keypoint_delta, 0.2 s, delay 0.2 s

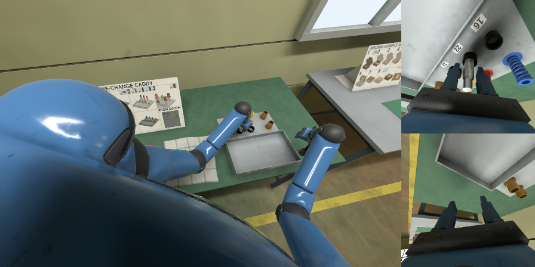R 520 624 365, 28 86 42, -83 0 55, 56. L 248 703 490, 25 94 22, -66 0 75, 40. Base. Camera 760, 0 84 54, 100 0 0

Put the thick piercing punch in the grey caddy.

R500500500 L499485500497501504504501497 B500500500
